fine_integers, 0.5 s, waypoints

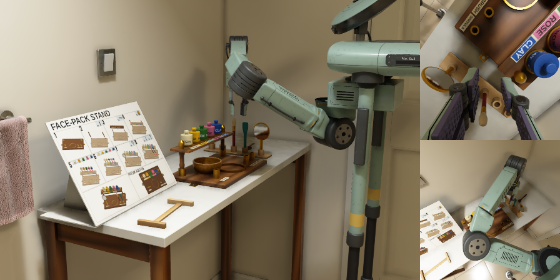R 610 -72 991, -3 5 -100, 76 65 1, 29. Base. Camera -208 1742 1324, 45 -87 -22, -89 -46 0
61039,-7162,99127,-12969,-28097,-579,2947,0,0,0

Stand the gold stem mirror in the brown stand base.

56265,-13095,98864,-4024,-31015,-95,2947,-13,19,-1
